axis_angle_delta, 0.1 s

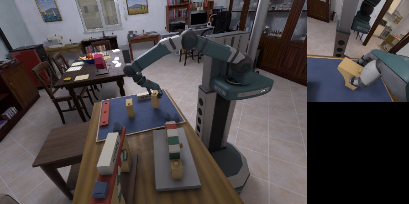R -77 -484 108, -25 16 -96, 56 83 -1, 34, tips 15 21 124, 21 70 125, 4 71 125. Base. Camera 758 -650 589, -84 15 -53, 23 97 -9

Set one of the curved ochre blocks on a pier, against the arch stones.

position: 0.4 0.3 3.1; rotation: -0.29 0.69 -0.66 4.2; gripper: 2.0; thumb: 0.2 2.5 -0.7; index: -0.1 -1.8 -0.5; middle: 0.0 -0.9 -0.2
base: 0.0 0.0 0.0
